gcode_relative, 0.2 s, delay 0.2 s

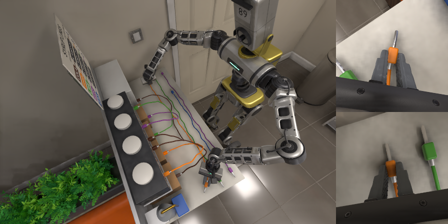R 487 -471 867, -3 -50 -87, -100 7 0, 15. L 519 378 867, 39 32 -86, 65 -76 0, 15. Base. Camera 660 432 1821, -16 -50 -85, -88 47 -12

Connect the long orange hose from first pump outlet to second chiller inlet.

T1 G91 G1 X-6.1 Y6.8 Z20.4 A0.0 B0.0 C0.5 S0.0
T2 G91 G1 X-6.1 Y-6.4 Z14.9 A0.0 B0.0 C0.0 S0.0
